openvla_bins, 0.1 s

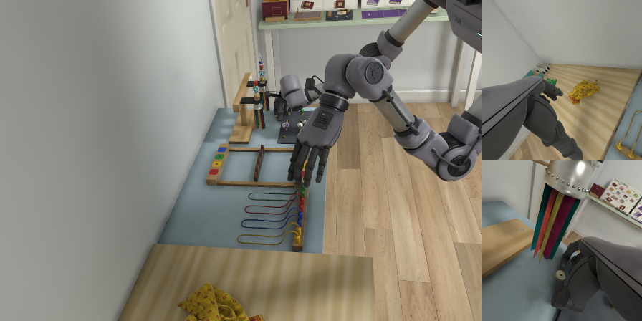R 155 -179 1843, -9 82 56, 0 -56 83, 15, tips 16 26 108, 23 67 110, 5 43 74, -11 40 66, -27 38 60. L 155 10 1002, 2 82 57, 62 -46 64, 96, tips 15 12 123, 26 -105 124, 5 -106 125, -16 -106 122, -40 -102 103. Base. Camera 934, -11 -81 -58

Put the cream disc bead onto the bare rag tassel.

128 128 128 128 128 128 29 128 130 128 128 126 128 128 128 128 128 128 128 128 128 128 128 128 128 128 128 128 255 128 128 128 128 128 128 128 128 128 128 128 128 128 128 128 128 128 128
